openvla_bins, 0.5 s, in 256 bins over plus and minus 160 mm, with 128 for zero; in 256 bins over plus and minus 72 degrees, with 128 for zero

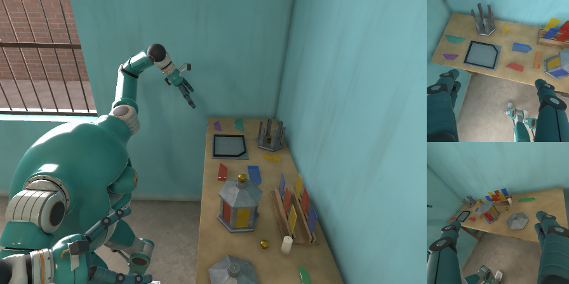R -167 213 542, 76 1 66, 40 78 -47, 126, tips 0 -75 146, 12 74 147, -12 74 147. L -99 -197 1153, 52 64 56, 17 57 -80, 126, tips 0 75 145, 12 -74 147, -12 -74 147. Base. Camera 1627, 2 -85 -53

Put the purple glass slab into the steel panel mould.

128 128 128 128 128 128 255 128 128 128 128 128 128 128 128 128 128 128 128 128 128 128 255 128 128 128 128 128 128 128 128 128 152 183 132
